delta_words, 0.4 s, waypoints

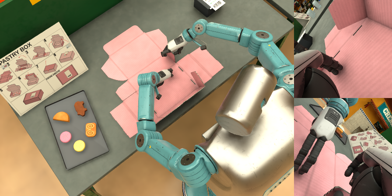R 23 1450 878, -29 96 0, -89 -28 -35, 22, tips 18 23 105, 16 75 108, 6 44 74. L -15 1512 757, -9 99 13, -74 2 -67, 96, tips 15 12 122, 21 -106 124, 4 -106 126. Base. Camera 1527, -6 91 40, 100 6 0

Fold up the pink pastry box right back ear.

R left 44 down 34 near 34 tipnear 1 ccw 1 tipleft 1 open 7t499493502i500500500m500500499 L left 1 down 13 near 3 tipnear 1 close 8t504495501i500500500m503506501 B500500500
